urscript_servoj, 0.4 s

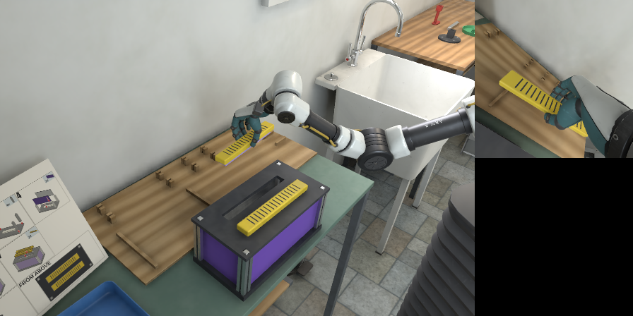R joints 48 25 77 -6 -97 38, 569 -494 1064, 1 1 -100, 58 -81 0, 33, tips 15 22 124, 21 71 126, 4 70 126, -13 70 122, -28 67 109. Torso joints 380. Base. Camera 934 443 1742, -27 -75 -60, -95 31 4
servoj([0.8350, 0.4361, 1.3517, -0.1008, -1.6963, 0.6662])
rq_move(166)
set_thumb([0.015, 0.022, 0.124])
set_index([0.021, 0.071, 0.126])
set_middle([0.004, 0.070, 0.126])
set_ring([-0.013, 0.070, 0.122])
set_little([-0.028, 0.067, 0.109])
set_torso([0.380])
set_base([0.000, 0.000, 0.0000])

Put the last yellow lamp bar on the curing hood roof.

servoj([0.8875, 0.1988, 1.3751, -0.3446, -1.7834, 0.7064])
rq_move(205)
set_thumb([0.015, 0.036, 0.121])
set_index([0.021, 0.063, 0.124])
set_middle([0.004, 0.066, 0.124])
set_ring([-0.013, 0.068, 0.122])
